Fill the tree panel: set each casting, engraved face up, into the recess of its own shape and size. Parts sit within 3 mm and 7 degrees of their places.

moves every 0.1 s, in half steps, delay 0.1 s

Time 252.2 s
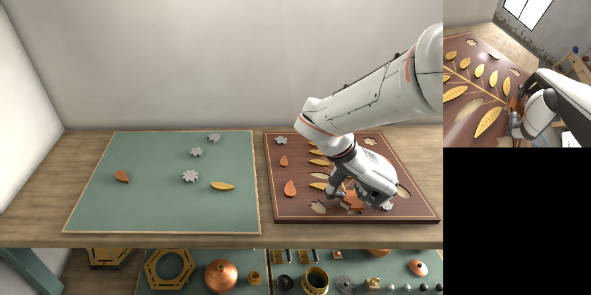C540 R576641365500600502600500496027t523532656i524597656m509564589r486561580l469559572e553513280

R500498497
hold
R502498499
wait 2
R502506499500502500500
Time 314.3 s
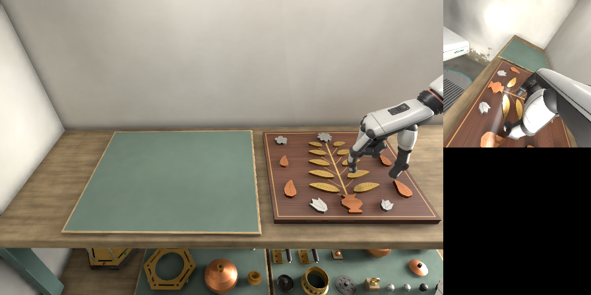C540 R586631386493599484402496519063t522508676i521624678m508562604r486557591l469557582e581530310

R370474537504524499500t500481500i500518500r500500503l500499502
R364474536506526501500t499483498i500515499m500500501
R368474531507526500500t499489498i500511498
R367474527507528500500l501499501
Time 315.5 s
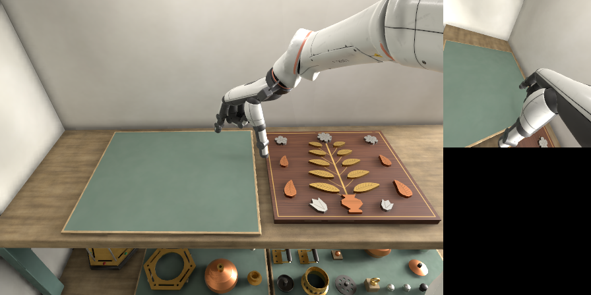C540 R498617400493600494431499572100t521484675i521648676m509562606r486557594l470555585e550516290

R387480484504524499500
R398484482504522499500
R405486482504522499500
R409486477504520499500
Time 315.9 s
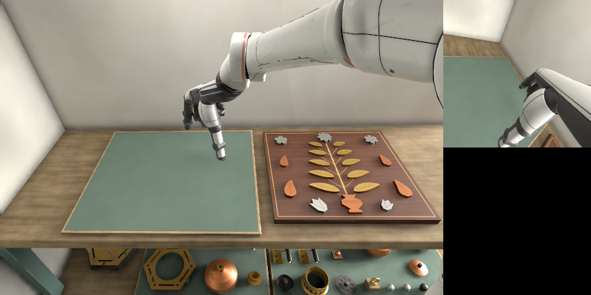C540 R475614397493600497445499583100t521484675i521648676m509562606r486557594l470555585e544516286

R415488475503518498500
R419490474502520499500
R414490467502522499500
R410490465502522499500
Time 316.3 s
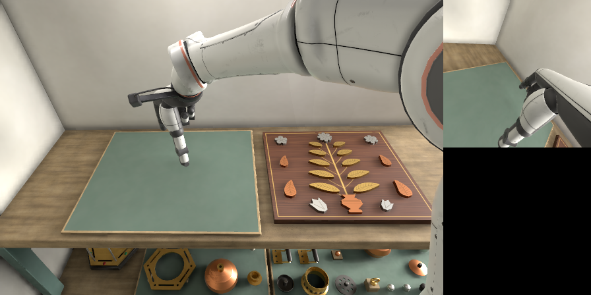C540 R456612391495600499458499591100t521484675i521648676m509562606r486557594l470555585e538516286

R400488456502524499500
R386490444502528496500
R384488435502530496500
R385488429500530497500
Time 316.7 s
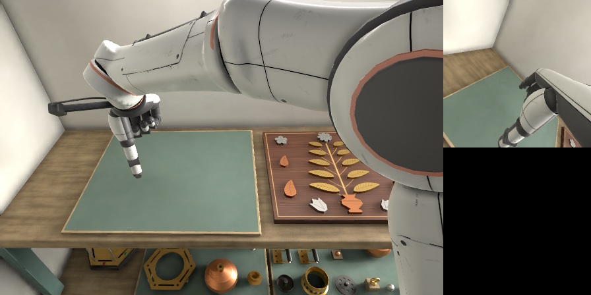C540 R432610380497600500477499597100t521484675i521648676m509562606r486557594l470555585e525520286

R394490428500526497500
R405494429500524497500
R425498439500520497500
R446502453499514498500
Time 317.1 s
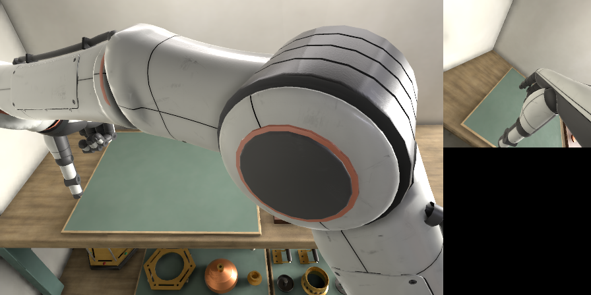C540 R411608366499600501496499600100t521484675i521648676m509562606r486557594l470555585e509528286

R463506465497510500500
R477508477497506500500
R489508489
R498502497500500500500
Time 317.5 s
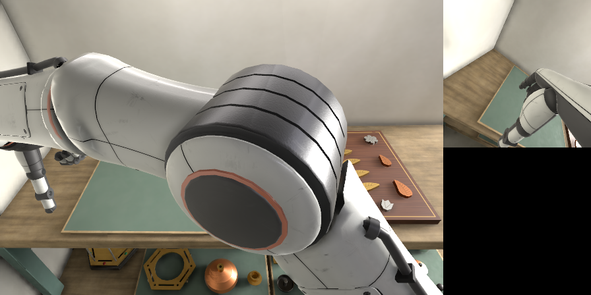C540 R405610360500600500502500600100t521484675i521648676m509562606r486557594l470555585e504532285

hold
R502498499
hold
hold
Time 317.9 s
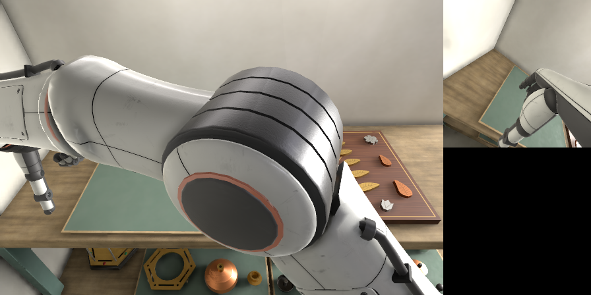C540 R405610360500600500502500600100t521484675i521648676m509562606r486557594l470555585e503532285

hold
hold
hold
hold
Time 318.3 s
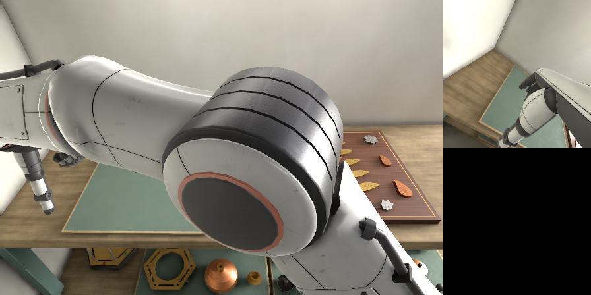C540 R405610360500600500502500600100t521484675i521648676m509562606r486557594l470555585e503532285

hold
hold
hold
hold
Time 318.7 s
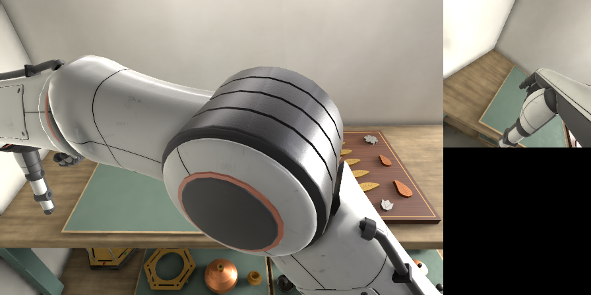C540 R405610360500600500502500600100t521484675i521648676m509562606r486557594l470555585e503532285

done
